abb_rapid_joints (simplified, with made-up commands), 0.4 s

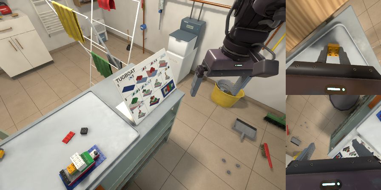R joints -14 141 40 121 -72 49 155, 387 -216 424, 0 0 -100, 0 100 0, 110. L joints 76 71 -120 45 -54 25 -13, 371 687 36, 0 1 -100, 100 6 0, 30. Torso joints 853. Base. Camera 134 0 702, 66 -3 -75, -4 -100 0
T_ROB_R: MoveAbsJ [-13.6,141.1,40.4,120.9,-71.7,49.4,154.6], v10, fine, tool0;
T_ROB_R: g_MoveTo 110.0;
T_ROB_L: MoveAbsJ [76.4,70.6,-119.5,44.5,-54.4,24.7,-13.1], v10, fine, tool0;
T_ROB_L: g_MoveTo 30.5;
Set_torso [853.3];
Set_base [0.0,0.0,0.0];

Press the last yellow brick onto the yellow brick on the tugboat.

T_ROB_R: MoveAbsJ [-13.5,141.0,40.4,121.0,-71.8,49.4,154.5], v10, fine, tool0;
T_ROB_L: MoveAbsJ [92.6,83.5,-114.4,62.8,-70.3,10.0,-12.5], v300, fine, tool0;
T_ROB_L: g_MoveTo 0.0;
Set_base [0.0,-0.1,0.0];
